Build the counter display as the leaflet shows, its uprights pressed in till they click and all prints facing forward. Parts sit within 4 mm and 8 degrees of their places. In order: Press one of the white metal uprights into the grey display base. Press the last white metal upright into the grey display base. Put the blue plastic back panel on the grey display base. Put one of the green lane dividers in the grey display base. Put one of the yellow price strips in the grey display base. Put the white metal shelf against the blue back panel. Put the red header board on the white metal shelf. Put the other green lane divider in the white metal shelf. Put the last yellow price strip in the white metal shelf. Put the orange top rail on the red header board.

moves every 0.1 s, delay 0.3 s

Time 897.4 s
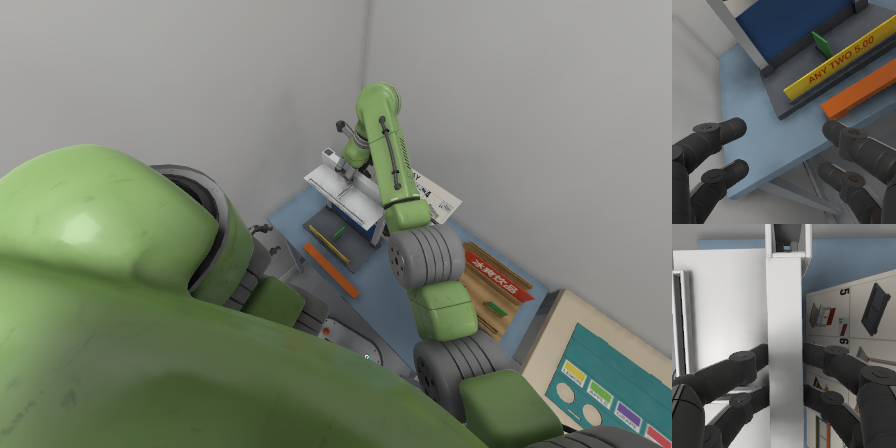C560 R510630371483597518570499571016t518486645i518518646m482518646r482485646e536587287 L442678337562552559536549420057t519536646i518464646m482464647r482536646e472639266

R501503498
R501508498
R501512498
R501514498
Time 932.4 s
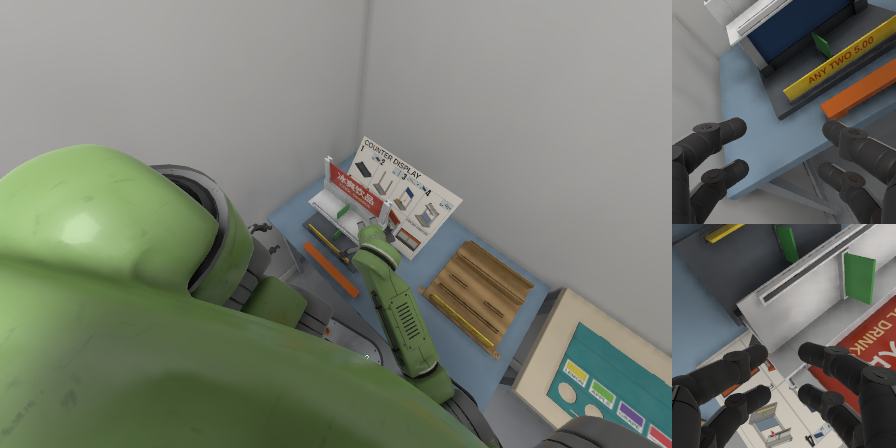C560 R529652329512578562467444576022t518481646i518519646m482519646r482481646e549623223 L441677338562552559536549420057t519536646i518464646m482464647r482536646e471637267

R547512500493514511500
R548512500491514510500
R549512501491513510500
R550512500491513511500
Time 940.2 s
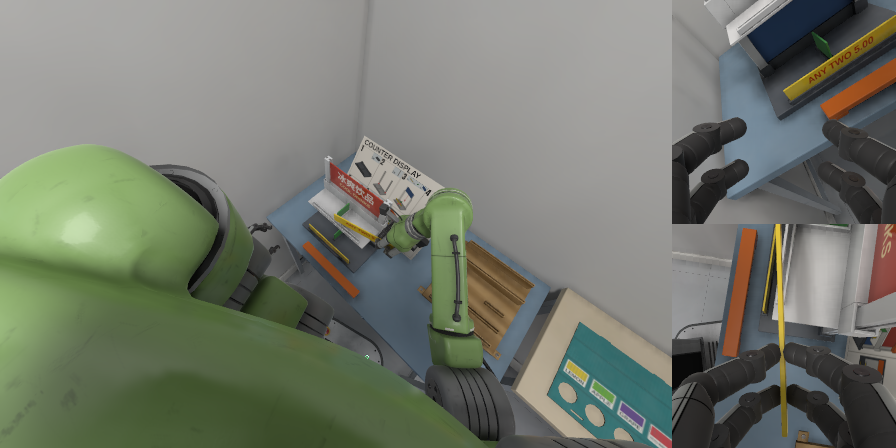C560 R532648322474595520559500581000t518492646i518506647m482507646r482492646e549609235 L441676338562552559536549420057t519536646i518464646m482464647r482536646e471637267

R479514528501504501500t500511495r500514494
R487509521
R494504512
hold
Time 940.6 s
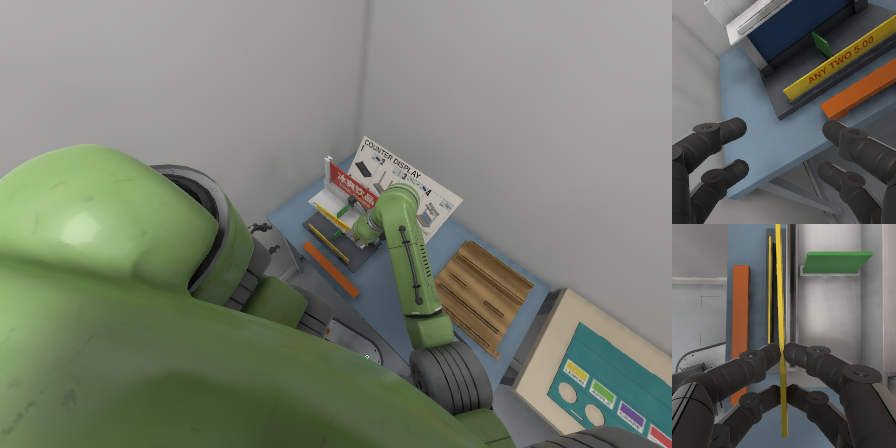C560 R515654332477595522569500573000t518492646i518506647m482507646r482492646e544610245 L441676337562552559536549420057t519536646i518464646m482464647r482536646e471637267

R501500500501500500500
hold
R501499499
hold
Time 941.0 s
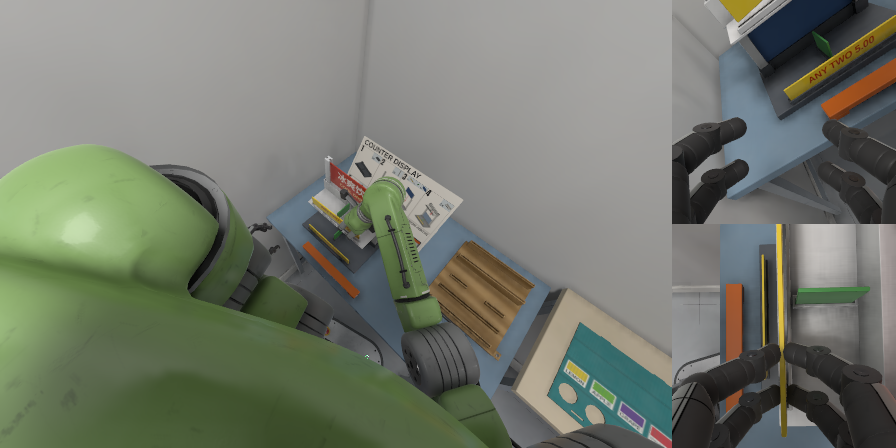C560 R511657339477594523570500571000t518492646i518506647m482507646r482492646e542610250 L441677337562552559536549420057t519536646i518464646m482464647r482536646e471637266

hold
R502499498
hold
hold
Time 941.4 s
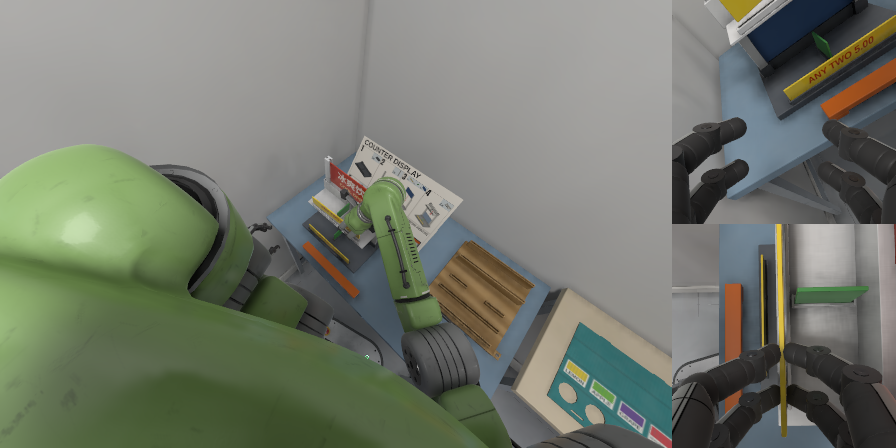C560 R511657339477594523570500571000t518492646i518506647m482507646r482492646e542610250 L441676337562552559536549420057t519536646i518464646m482464647r482536646e471637267

hold
R501502498500500501500i500485492m500486493r500513494
R502504498500501502500t500509495i500486493m500487494r500511495
R502505498t500509496i500487494m500489495
R501505499t500508496i500488494r500510496
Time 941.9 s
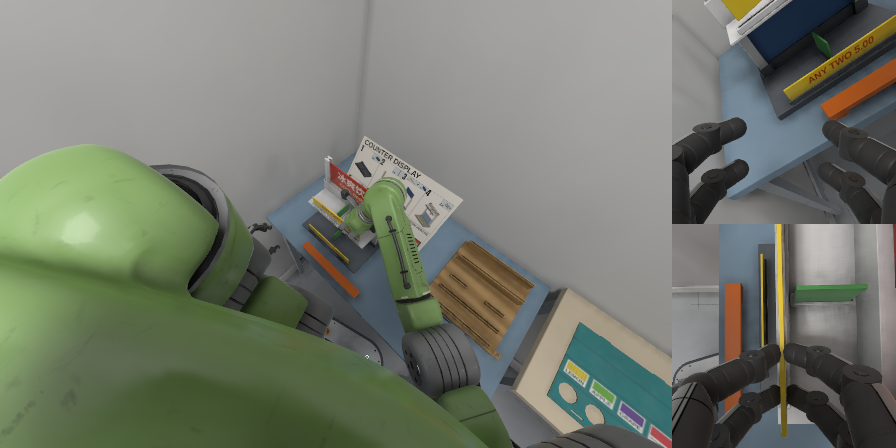C560 R511657339477594523570500571000t518492646i518506647m482507646r482492646e543610250 L441676337562552559536549420057t519536646i518464646m482464647r482536646e471637267

R500505499m500490495r500509496
R500504499i500489495m500490496
R499503499t500507497m500491496
R498501500r500508497
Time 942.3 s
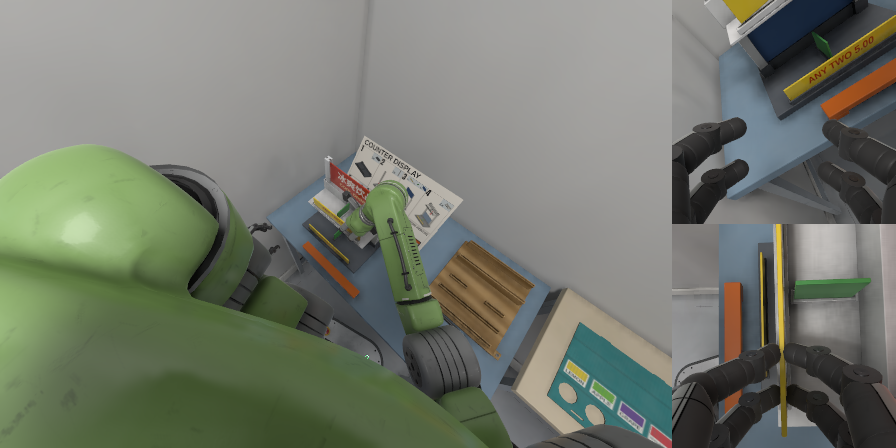C560 R512659338475594523571501571000t518492646i518507647m482507646r482492646e543611249 L441676337562552559536549420057t519536646i518464646m482464647r482536646e471637267

R498499501
R498499501i500490495
R499501500501500501500
R500502499
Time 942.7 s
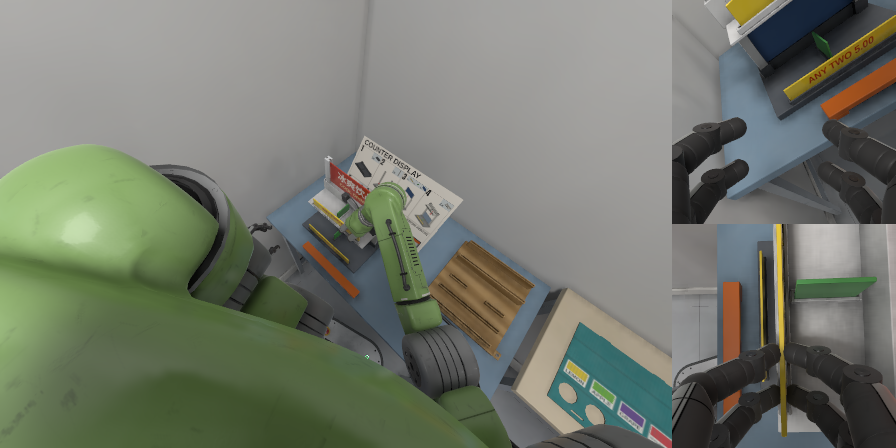C560 R511660339475594523571501571000t518491646i518507647m482507646r482492646e543612249 L441676337562552559536549420057t519536646i518464646m482464647r482536646e471637267

R501503498502500502500
R502504498502500502500
R502505498502500502500
R501505498
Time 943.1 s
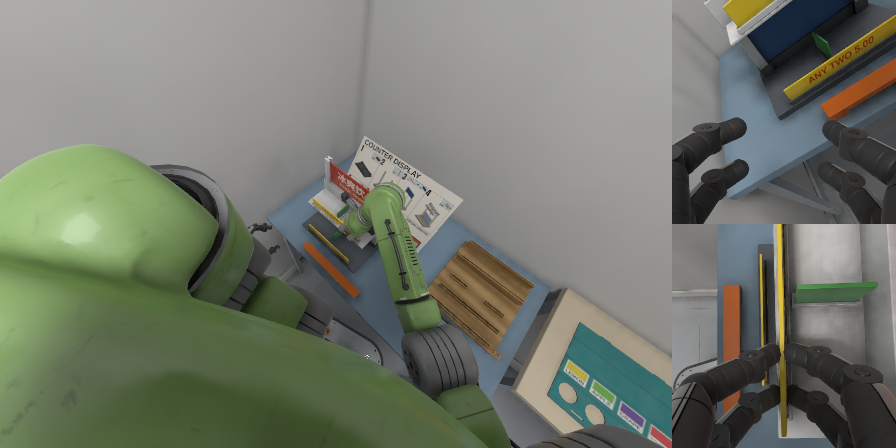C560 R510661339475594524571501571000t518491646i518507647m482507646r482492646e543612249 L441676337562552559536549420057t519536646i518464646m482464647r482536646e471637267

R501503498501500501500
hold
hold
hold
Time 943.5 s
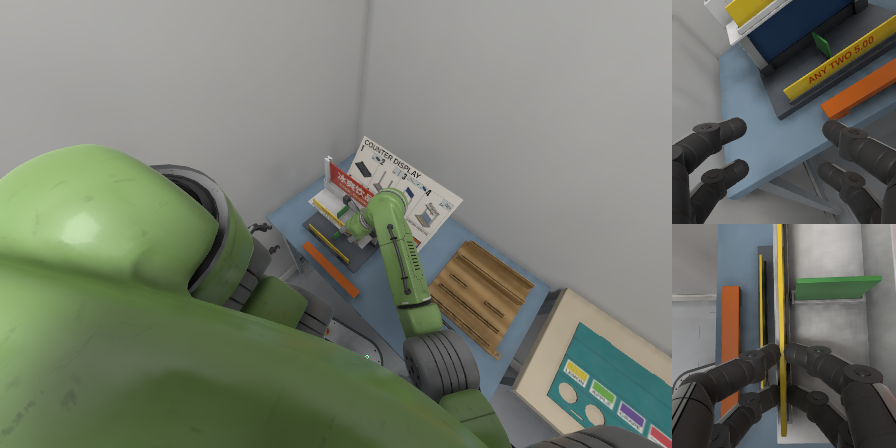C560 R511663339472593526571501571000t518491646i518507647m482507646r482492646e544614248 L441676337562552559536549420057t519536646i518464646m482464647r482536646e471637267

hold
hold
R500500499
hold
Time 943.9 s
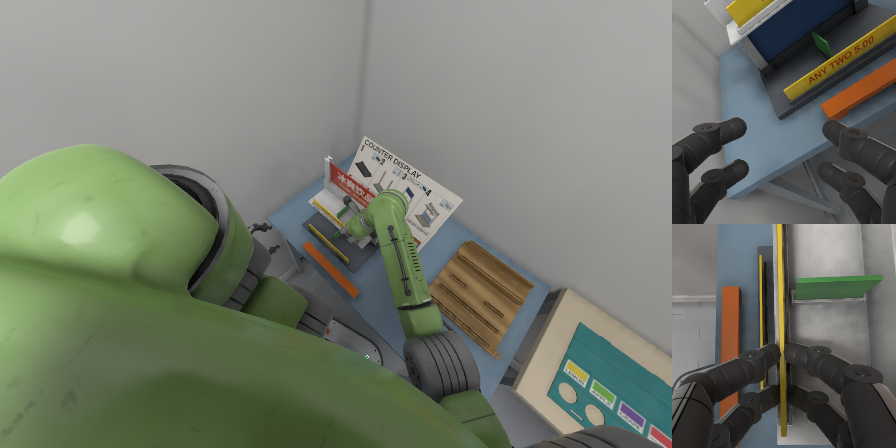C560 R511663339472592527571501571000t518491646i518507647m482507646r482492646e544614247 L441676337562552559536549420057t519536646i518464646m482464647r482536646e471637267

R500500498
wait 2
Rt500505498i500492497m500493497r500506498
Rt500502499i500497499m500498499r500502499
Rt500499500i500501500m500501500r500499500
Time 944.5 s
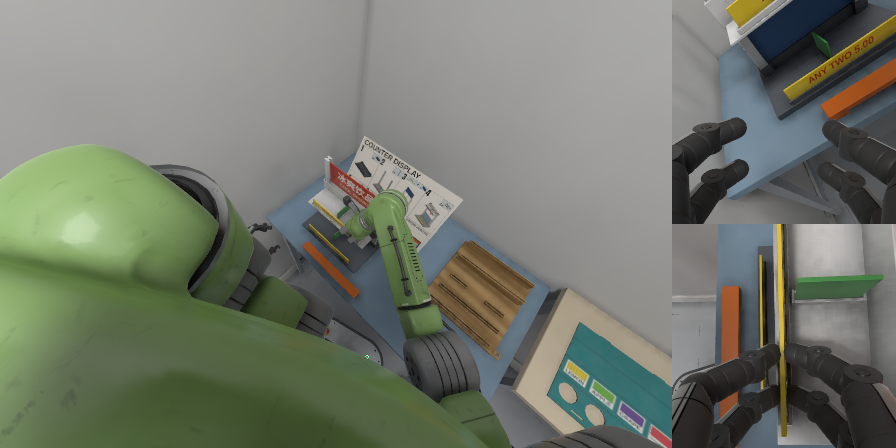C560 R511663339472592527571501571000t518491646i518507647m482507646r482492646e544614247 L441676337562552559536549420057t519536646i518464646m482464647r482536646e471637267

R500500499t500499500i500501500m500501500r500499500
Rt500498500i500502500m500502500r500498500
Rt500498500i500502500m500502500r500497500
Rt500495500i500506500m500506500r500495500
Rt500497500m500505500
Rt500498500
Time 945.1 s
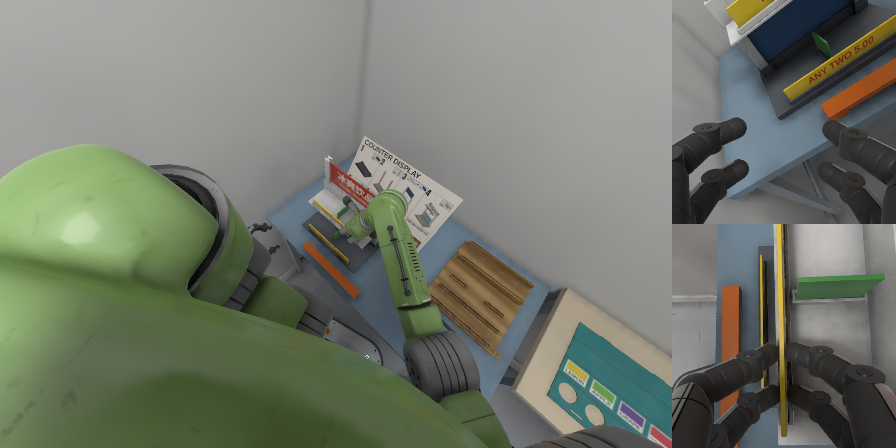C560 R511663339472592526571501571003t518490647i518509647m482509647r482490646e544614247 L441676337562552559536549420057t519536646i518464646m482464647r482536646e471637267

Rt500499500
hold
hold
hold
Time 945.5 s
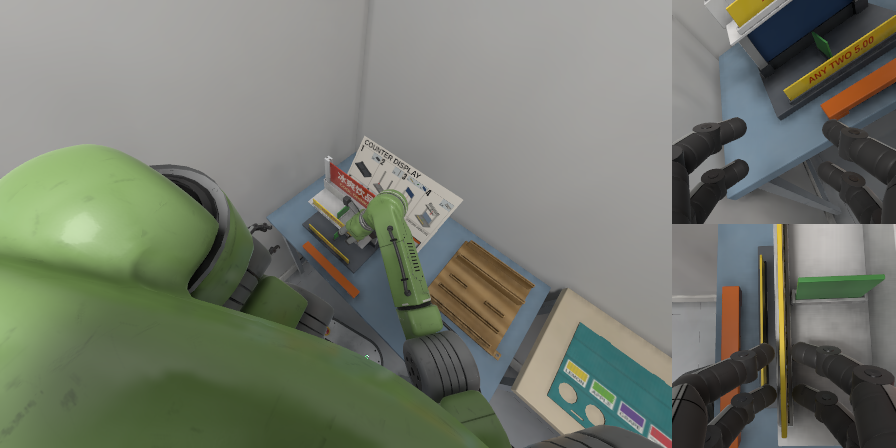C560 R511664339472592527571501571012t518486647i518514647m482514647r482486646e544614247 L441676337562552559536549420057t519536646i518464646m482464647r482536646e471637267

hold
hold
R500498499e500494499 Le500493500
R500492499t500494500i500506500m500506500r500494500
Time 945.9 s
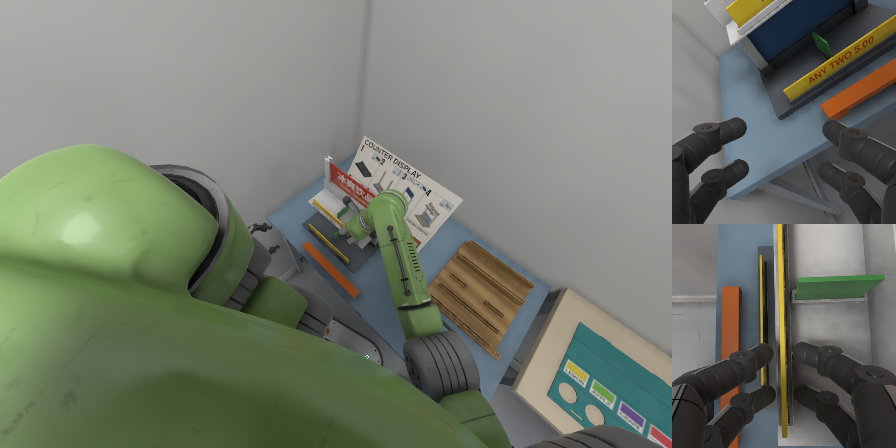C560 R511663339472592527571501571014t518485647i518515647m482515647r482485647e544614247 L441676337562552559536549420057t519536646i518464646m482464647r482536646e471637267

R500484498t500489500i500512500m500512500r500488500
R498477494t500487500i500514500m500514500r500486500
R494470490501500499500
R484478476504501499500e499505478 Le500499500
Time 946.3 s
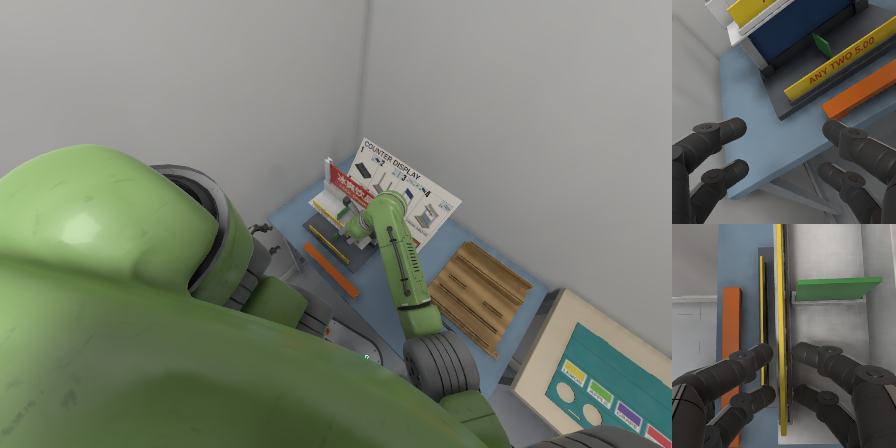C560 R511664339472592527571501571016t518484647i518516647m482516647r482484647e544614247 L441678337562552559536549420057t519536646i518464646m482464647r482536646e471637267

R477493461508502499500e503516460 Le500498500
R477515457508502499500
R481533462505501498500
R488547471499500496500
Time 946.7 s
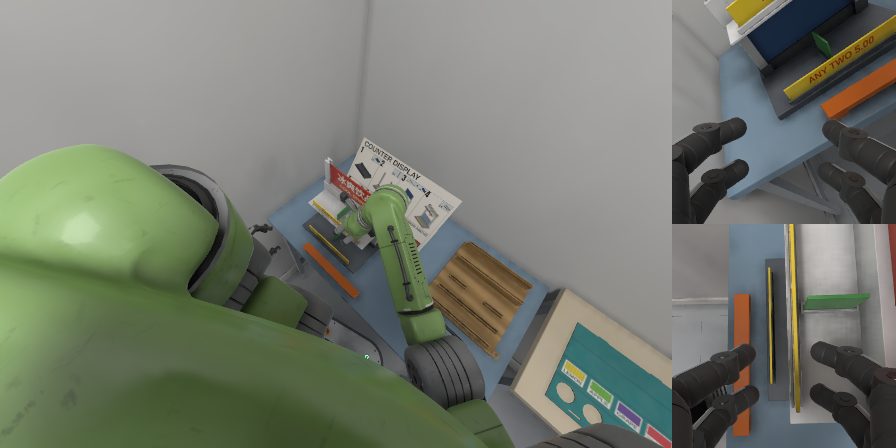C560 R507654334473592529571498570042t518471647i518529647m482529647r482471647e543613242 L441678337562552559536549420057t519536646i518464646m482464647r482536646e471637266

R493552479495500494500
R498555486491500493500
R501555489489500492500
R504551491490500493500
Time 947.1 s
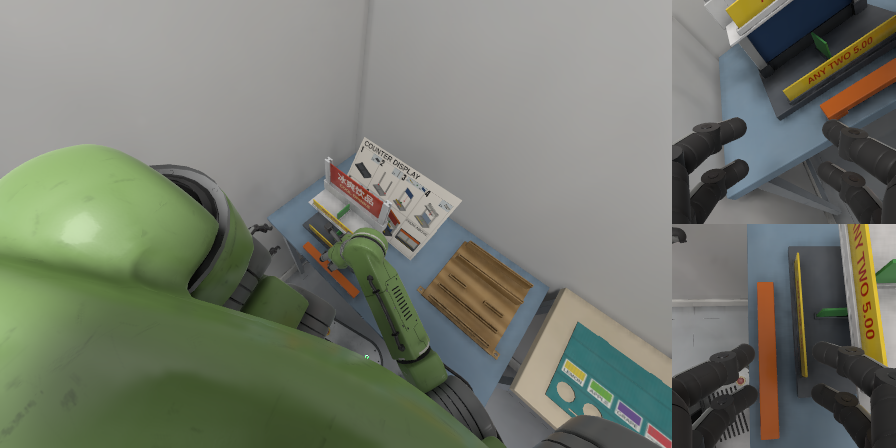C560 R499665320477590536572491569043t518471647i518529647m482530647r482470647e546619229 L441678338562552559536549420057t519536646i518464646m482464647r482536646e471636268

R505544492493500495500
R505532494497500497500
R504520496
R502509498500500500500
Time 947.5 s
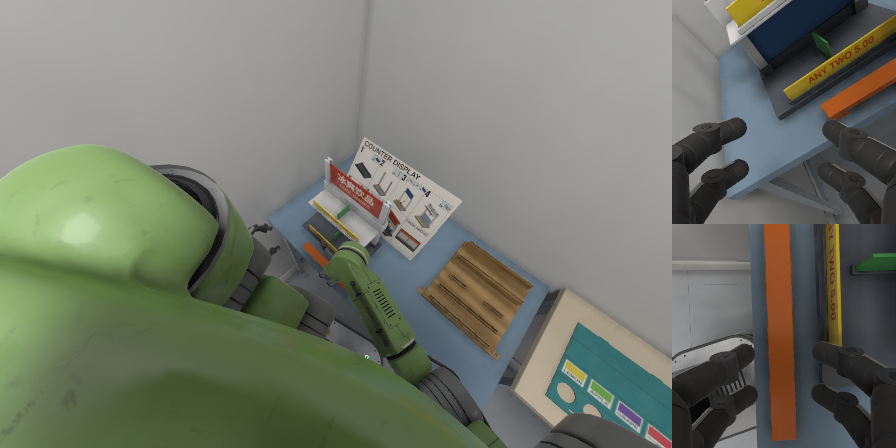C560 R500689314488597523571493570043t518471647i518529647m482530647r482470647e544623231 L441678337562552559536549420057t519536646i518464646m482464647r482536646e471636267

R501503499
hold
hold
hold
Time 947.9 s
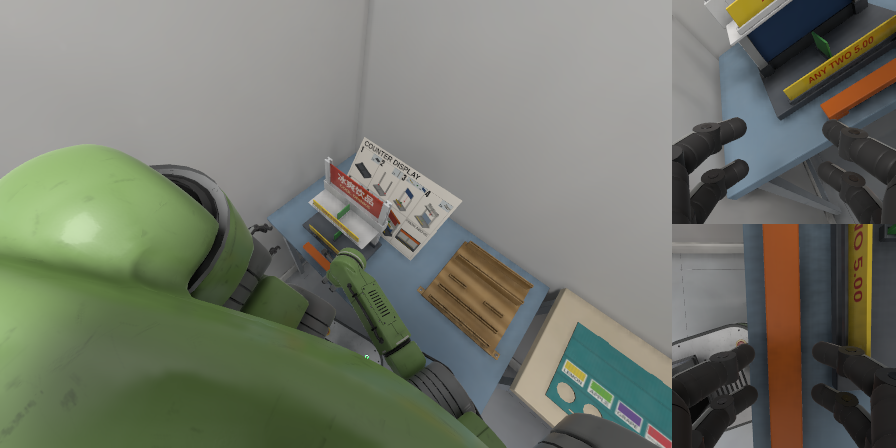C560 R501699312491598520571493570043t518471647i518529647m482530647r482470647e543625233 L441678338562552559536549420057t519536646i518464646m482464647r482536646e471636267

hold
R501503500
R501508500
R501513500500499500500
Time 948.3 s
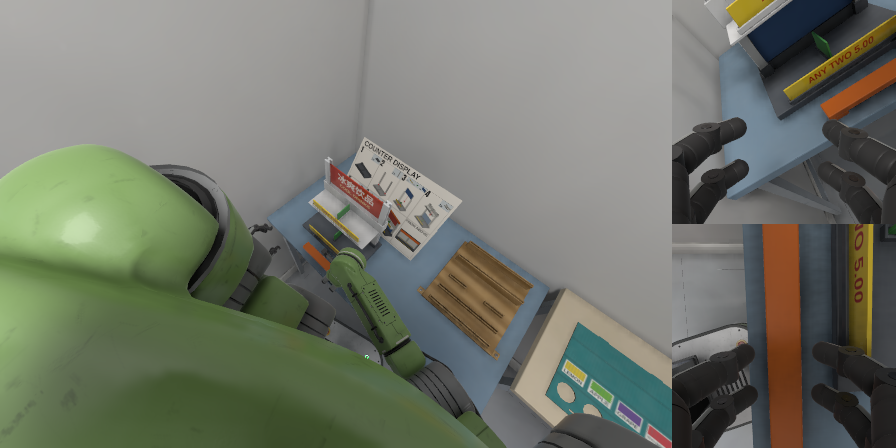C560 R501699312490598520571493570043t518471647i518529647m482530647r482470647e543625233 L441678337562552559536549420057t519536646i518464646m482464647r482536646e471636267

R500516500
R500514501
R501510500
R501505499
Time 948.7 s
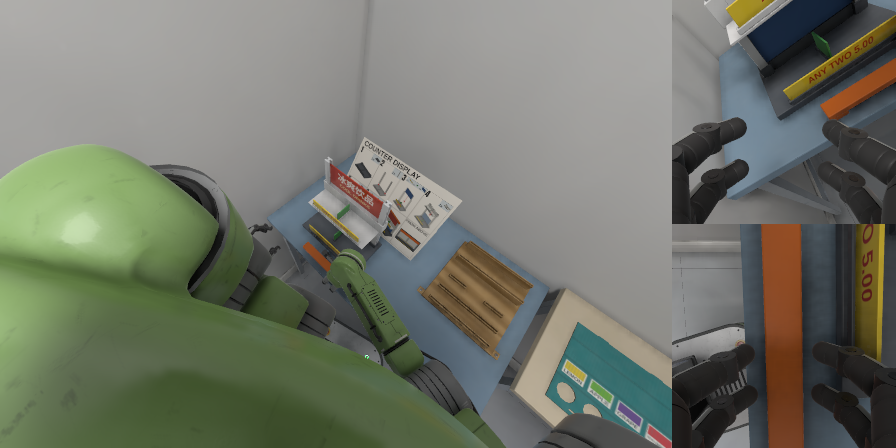C560 R501703313490598520571493570043t518471647i518529647m482530647r482470647e543626234 L441678338562552559536549420057t519536646i518464646m482464647r482536646e471636267

hold
hold
Rt500503500i500496499m500497500r500502500
Rt500505500i500494499m500495500r500505500
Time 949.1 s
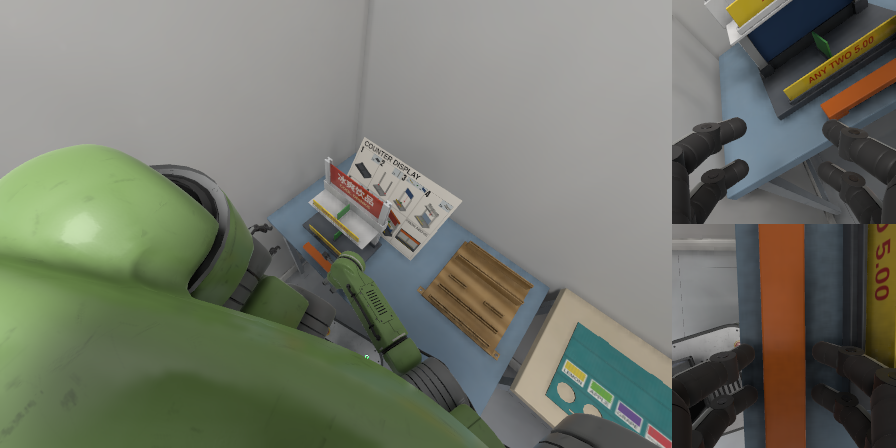C560 R501707313490598520571493570043t518471647i518529647m482530647r482471646e542627235 L441678337562552559536549420057t519536646i518464646m482464647r482536646e471636267

Rt500505500m500495500
Rt500505500i500495500m500495500r500505500
Rt500505500i500496500m500495500r500504500
Rt500505500i500496500m500495500r500504500
Rt501500500i500501500m500495500r500505500
